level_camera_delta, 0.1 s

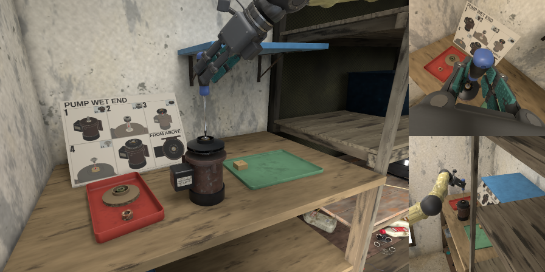R 11 9 560, -62 62 47, 60 0 80, 32. Camera 365, -1 30 95, 100 3 0

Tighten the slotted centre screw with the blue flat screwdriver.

R500502500500497500468
